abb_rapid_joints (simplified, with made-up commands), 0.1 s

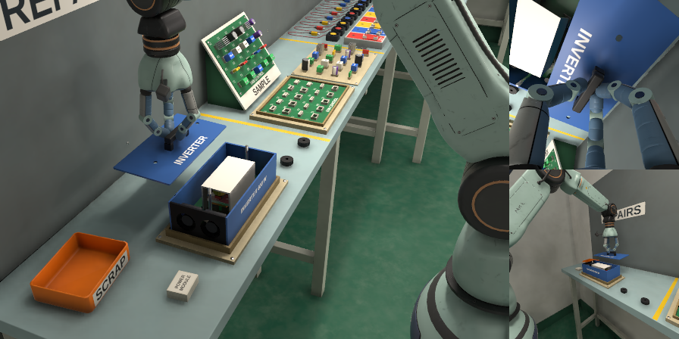R joints 2 19 83 0 68 -2, 515 -22 145, -1 0 -100, 100 0 -1, 8, tips 0 -18 146, 7 7 143, -6 7 143. Torso joints 148. Base. Camera 48 700 613, 33 -77 -54, -92 -39 0
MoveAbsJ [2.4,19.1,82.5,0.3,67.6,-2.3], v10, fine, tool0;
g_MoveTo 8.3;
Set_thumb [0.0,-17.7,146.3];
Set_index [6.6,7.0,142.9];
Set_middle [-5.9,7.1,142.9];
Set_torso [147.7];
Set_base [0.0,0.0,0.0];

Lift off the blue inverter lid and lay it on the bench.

MoveAbsJ [2.2,25.5,74.4,0.3,68.9,-2.2], v400, fine, tool0;
g_MoveTo 0.0;
Set_thumb [0.0,-1.7,138.3];
Set_index [-3.5,-2.3,135.2];
Set_middle [4.1,-2.3,135.1];
Set_base [-0.1,0.1,0.0];
